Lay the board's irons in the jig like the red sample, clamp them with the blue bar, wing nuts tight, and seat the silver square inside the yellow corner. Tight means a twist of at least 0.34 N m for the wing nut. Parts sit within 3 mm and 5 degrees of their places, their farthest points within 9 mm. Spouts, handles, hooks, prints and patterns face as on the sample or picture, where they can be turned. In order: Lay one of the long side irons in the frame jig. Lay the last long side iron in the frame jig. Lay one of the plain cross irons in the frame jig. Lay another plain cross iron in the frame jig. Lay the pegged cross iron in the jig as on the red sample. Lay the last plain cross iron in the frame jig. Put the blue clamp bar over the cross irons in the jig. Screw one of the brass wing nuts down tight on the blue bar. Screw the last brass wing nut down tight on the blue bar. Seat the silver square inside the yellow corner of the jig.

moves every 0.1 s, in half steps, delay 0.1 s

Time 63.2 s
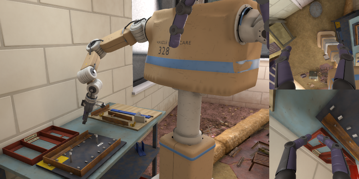C514 R428610519464589530517537409014t500485646i500515647e449513539 L529500325500600500436500577126t500575646i500426647e574435357

R512496604518480480500
R512496606516480480500
R511496606516480478500
R510496604513478477500
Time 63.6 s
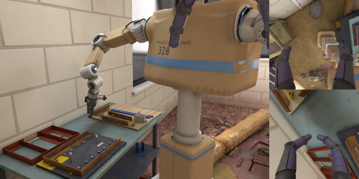C514 R429610542473589537536545418014t500485646i500515647e454505551 L529500325500600500436500577126t500575646i500426647e574435357

R511496606511478477500
R513496608511478477500
R512496606509478478500
R511496606508478478500
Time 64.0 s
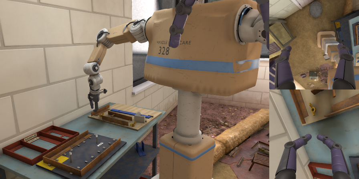C514 R431610566482589542556544430014t500485646i500515647e459498558 L529500325500600500436500577126t500575646i500426647e574435357

R511496608506478478500
R512496604503480477500
R511498600501480477500
R510502596499480478500
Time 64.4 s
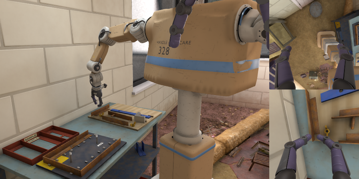C514 R433610589491590544574536442014t500485646i500515647e462496561 L529500325500600500436500577126t500575646i500426647e574435357

R508512576498484482500
R507520554497490486500
R506522529498494492500
R504518511
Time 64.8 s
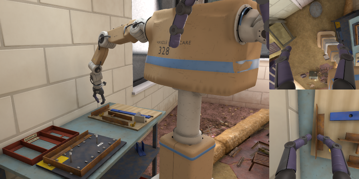C514 R435614606499591542584523451014t500485646i500515647e461502559 L529500325500600500436500577126t500575646i500426647e574435357

R504508501
hold
hold
hold
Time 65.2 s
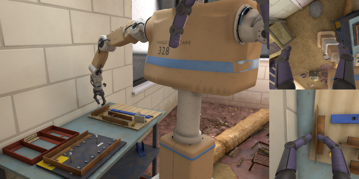C514 R435617608499591541585522452014t500485646i500515647e460506558 L529500324500600500436500577126t500575646i500426647e574435357

hold
R502496498
hold
hold
hold
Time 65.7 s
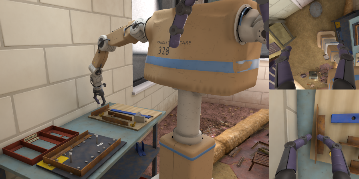C514 R435616607499591542585522452014t500485646i500515647e460506558 L529500325500600500436500577126t500575646i500426647e574435357

R504514499
R502530500
R502536498500498500500
R503534497t500505500i500495500
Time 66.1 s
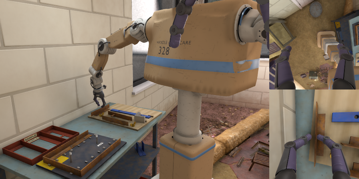C514 R435621608499591541585522452014t500485646i500515647e460510556 L529500325500600500436500577126t500575646i500426647e574435357

R504526499
R504516499t500505500i500495500
R504506499t500505500i500494500
R502502500t500505500i500495500
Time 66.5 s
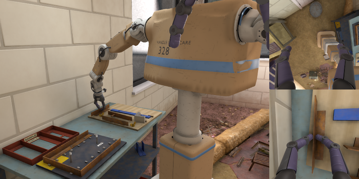C514 R435627607499591541585522453004t500490646i500510647e461518553 L529500325500600500436500577126t500575646i500426647e574435357

Rt500499500i500494500
Rt500510495i500483491
Rt500522487i500467479
Rt500532479i500459467
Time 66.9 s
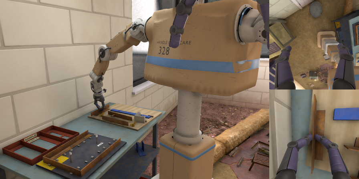C514 R435627607499591541585522453000t500491646i500506646e461519552 L529500324500600500436500577126t500575646i500426647e574435357

R504494499i500461469
R504480499i500460469
R504462499
R503442497500502500500
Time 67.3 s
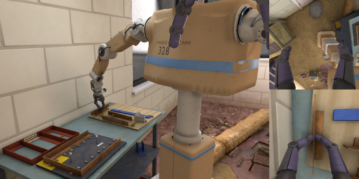C514 R435625607499591542585522453000t500493645i500506646e461517553 L529500325500600500436500577126t500575646i500426647e574435357

R506432489500506500500
R510432461498516498500
R514440434497528497500
R516464421497534495500
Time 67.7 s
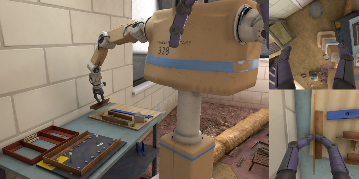C514 R436612602503591541581522446000t500494645i500506646e460502559 L529500325500600500436500577126t500575646i500426647e574435357

R517482417497536495500
R517494417495536495500
R516498415495538495500
R517498417495538497500t500529481i500459467
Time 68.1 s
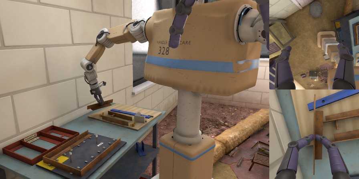C514 R439609584516592536565517426000t500494645i500506646e459498559 L529500324500600500436500577126t500575646i500426647e574435357

R518496414495538497500
R519496416495536497500
R519496416495536497500
R518496414493536497500
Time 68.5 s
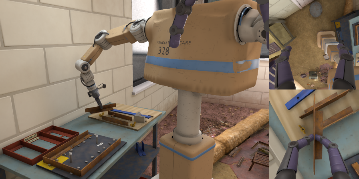C514 R443609565527593527542514410000t500494645i500506646e457501555 L529500324500600500436500577126t500575646i500426647e574435357

R517496417493536497500
R517496419494536499500
R519496418494536499500
R519496418494536499500e489506488
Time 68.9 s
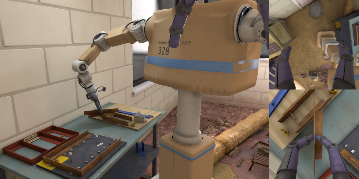C514 R446609547533593515516510402000t500494645i500506646e455503553 L529500324500600500436500577126t500575646i500426647e574435357

R519496418494538499500e489502488
R517496419494536499500
R519496416494536499500
R519496418494536501500
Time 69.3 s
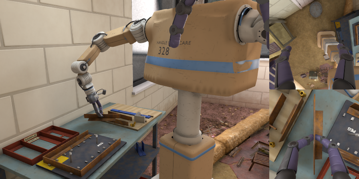C514 R450609528536593501489506401000t500494645i500506646e453503551 L529500324500600500436500577126t500575646i500426647e574435357

R521496418494538501500
R520500422494536501500
R517508427494532501500
R513522446496524501500
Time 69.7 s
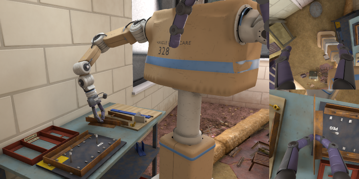C514 R454610510534593488463502407000t500494645i500506646e453505550 L529500324500600500436500577126t500575646i500426647e574435357

R510534463496516501500
R504530483498508502500
R503520495
R504508499
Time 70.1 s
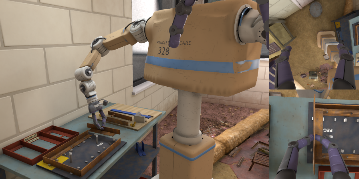C514 R455617503532593484453500412000t500494645i500506646e452510547 L529500324500600500436500577126t500575646i500426647e574435357

hold
hold
R505502503489504498500
R505508503481508496500
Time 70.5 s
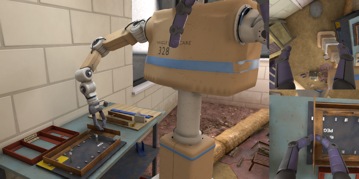C514 R455618503532593482453499412000t500494645i500506646e452511546 L529500324500600500436500577126t500575646i500426647e574435357

R503510503485506497500
R502508502493502497500
R500504502
R497502503
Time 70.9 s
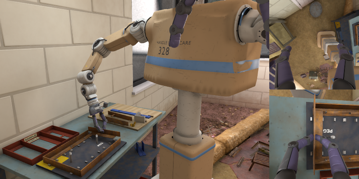C514 R456621503534590473450493414000t500494645i500506646e454512548 L529500325500600500436500577126t500575646i500426647e574435357

R498502502503500505500
R502506500506500509500
R504512499504500509500
R504518499504500507500
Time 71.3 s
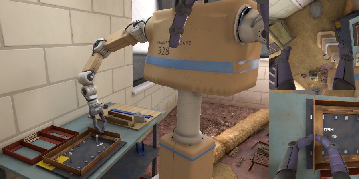C514 R455623504530592475450493413000t500494645i500506646e454513547 L529500324500600500436500577126t500575646i500426647e574435357

R504516501
R502514500
R504508499t500528482i500459466
R506504499
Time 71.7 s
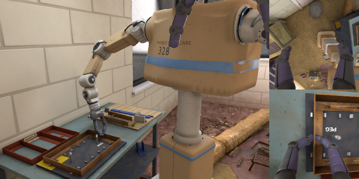C514 R455627504528593477451493413000t500494645i500506646e454515546 L529500324500600500436500577126t500575646i500426647e574435357

R508504498
R507500496
hold
R506500499
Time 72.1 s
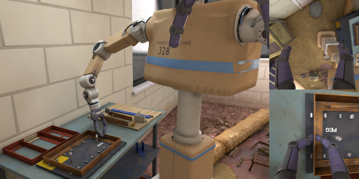C514 R456627503528593477451493413000t500494645i500506646e454516546 L529500324500600500436500577126t500575646i500426647e574435357

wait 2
Rt500515492i500476486
Rt500501500i500499500
R506498499t500498500i500502500
R506496499t500496500i500503500
Rt500493500i500506499
R504492499t500491501i500507500
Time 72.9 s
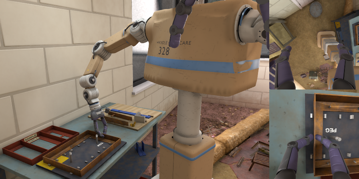C514 R456627503528593476451493413001t500491645i500509647e454516546 L529500325500600500436500577126t500575646i500426647e574435357

R504478499t500495501i500505500
R502462502
R499444506501500504500
R495432513502500510500
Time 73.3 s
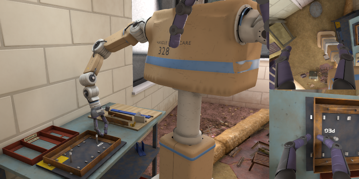C514 R456623503528593477451493413015t500484646i500515646e454513548 L529500324500600500436500577126t500575646i500426647e574435357

R486440532504502520500
R479460547508504529500
R477474556513506534500
R476484560518506535500
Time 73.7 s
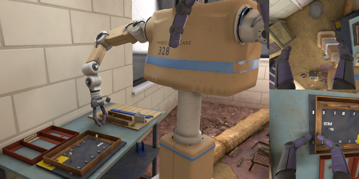C514 R452612510514597480451489414015t500484646i500515646e458501556 L529500325500600500436500577126t500575646i500426647e574435357

R479492566519504533500
R482496569521504530500
R488498576525506529500
R493498583526506527500
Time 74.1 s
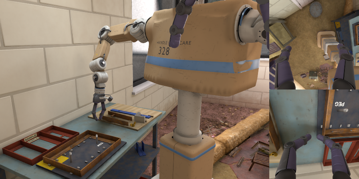C514 R446610524489599494450489414015t500484646i500515646e461494561 L529500325500600500436500577126t500575646i500426647e574435357

R508498592527506521500
R519498598523508513500
R537498598517508504500
R553498593512506499500
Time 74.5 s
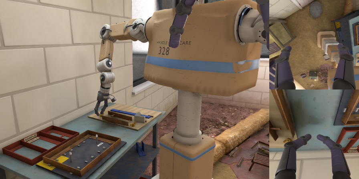C514 R446610545474596513447497415015t500484646i500515646e463492563 L529500325500600500436500577126t500575646i500426647e574435357

R569498585506504499500
R578498577502504500500
R584500566501504504500
R583504554499504506500
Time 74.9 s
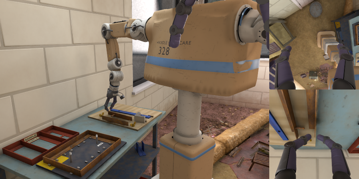C514 R460610564476595520443503418015t500484646i500515646e465488564 L529500325500600500436500577126t500575646i500426647e574435357

R572512542500502508500
R553520526502500508500
R532522514
R513518505500502502500
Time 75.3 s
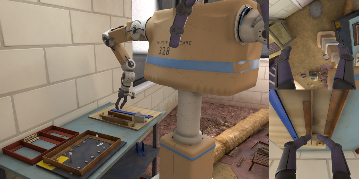C514 R475614574472594521442501418015t500484646i500515646e466499564 L529500325500600500436500577126t500575646i500426647e574435357

R506510499
hold
hold
hold
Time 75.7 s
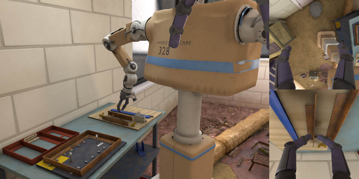C514 R476616575471593521442500419015t500484646i500515646e467503564 L529500324500600500436500577126t500575646i500426647e574435357

R504514501
R502530502
R502536500
R502534500t500505500i500495500
R502524500
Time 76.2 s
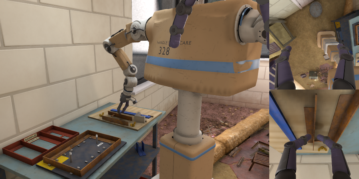C514 R476622575471593521442500419015t500484646i500515646e467508563 L529500325500600500436500577126t500575646i500426647e574435357

R504516499t500505500
R504508499t500505500i500495500
Rt500505500i500495500
R502498500t500505500i500495500
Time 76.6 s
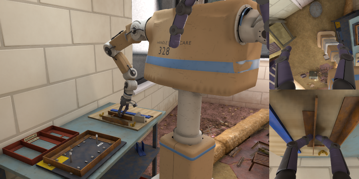C514 R476627575471593521442500419003t500490646i500510647e468512562 L529500325500600500436500577126t500575646i500426647e574435357

Rt500501499i500498499
Rt500512493i500482490
Rt500523486i500467478
R502494500t500530480i500459468
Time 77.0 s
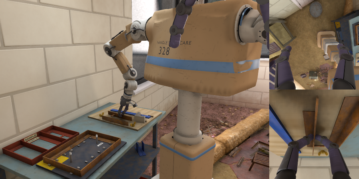C514 R476627575471593521442500419000t500492646i500508646e468512562 L529500325500600500436500577126t500575646i500426647e574435357

R504480501
R504462499
R500442498500496502500
R492432493500488500500
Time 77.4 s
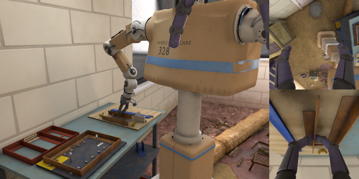C514 R476623575471593521442500419000t500494645i500507646e467509563 L529500325500600500436500577126t500575646i500426647e574435357

R483440485500478500500
R471454478500468502500
R468470474498462502500
R470482474498462500500
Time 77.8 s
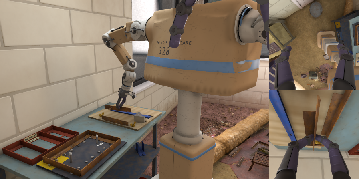C514 R472611572468593517455501411000t500494645i500507646e466497565 L529500325500600500436500577126t500575646i500426647e574435357

R470488474500462500500
R472492473500462500500
R471494471500462500500
R471494471500462502500
